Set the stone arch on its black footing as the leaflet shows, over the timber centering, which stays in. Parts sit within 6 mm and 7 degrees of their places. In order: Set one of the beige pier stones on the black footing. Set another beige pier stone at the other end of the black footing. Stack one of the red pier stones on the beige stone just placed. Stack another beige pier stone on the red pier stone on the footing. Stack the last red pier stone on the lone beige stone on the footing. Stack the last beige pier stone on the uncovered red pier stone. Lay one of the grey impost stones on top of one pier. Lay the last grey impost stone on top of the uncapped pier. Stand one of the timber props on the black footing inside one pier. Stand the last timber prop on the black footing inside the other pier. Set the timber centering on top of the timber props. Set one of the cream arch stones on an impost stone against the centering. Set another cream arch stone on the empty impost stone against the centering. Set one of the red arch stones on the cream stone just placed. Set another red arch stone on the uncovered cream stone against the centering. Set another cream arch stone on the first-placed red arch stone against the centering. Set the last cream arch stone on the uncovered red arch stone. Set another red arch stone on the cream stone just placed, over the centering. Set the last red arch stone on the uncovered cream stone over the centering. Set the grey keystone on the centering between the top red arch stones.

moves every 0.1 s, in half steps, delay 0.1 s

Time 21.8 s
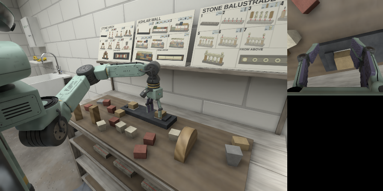C522 R506600422500600501443499582072e417545437

R456508414498536502500e484502502
R458508414498536500500e490504502
R460510412498536500500e498502500
R462512410498534502500
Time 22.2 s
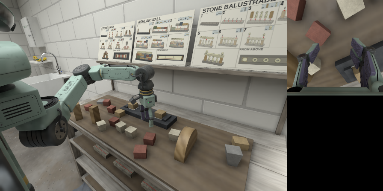C522 R496602403500600501467499594072e413545438

R466514410498534502500
R470516412498536500500
R476520416498534500500e534504498
R486520428498528500500
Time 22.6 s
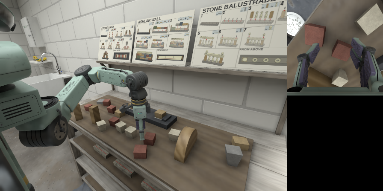C522 R488605383500600501493499600072e417546438

R498516450498520502500
R506512472498512502500
R506508488
hold
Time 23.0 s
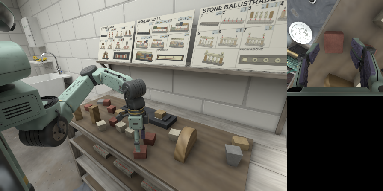C522 R487608372500600501509500600072e425546437

hold
R500512500
R502526500500500498492
R502536500
